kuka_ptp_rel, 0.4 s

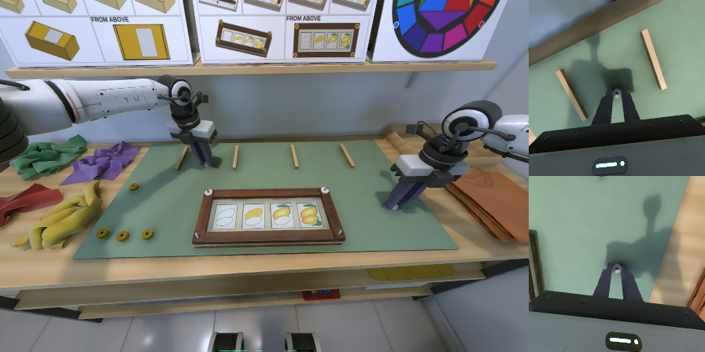R joints 97 68 -101 101 -89 85 32, 446 -374 26, 0 0 -100, 3 -100 0, 21. L joints 100 25 -113 61 -75 71 20, 630 208 27, 13 -3 -99, -23 -97 0, 20. Torso joints 274. Base. Head 0 46. Camera 151 0 444, 70 0 -72, 0 -100 0

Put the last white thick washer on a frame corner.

R: PTP_REL {A1 4.75, A2 -2.27, A3 0.22, A4 13.86, A5 2.78, A6 2.83, A7 15.91}
R: GRIP(14.1)
L: PTP_REL {A1 10.05, A2 8.44, A3 -2.81, A4 24.62, A5 -1.17, A6 0.04, A7 14.54}
L: GRIP(12.7)
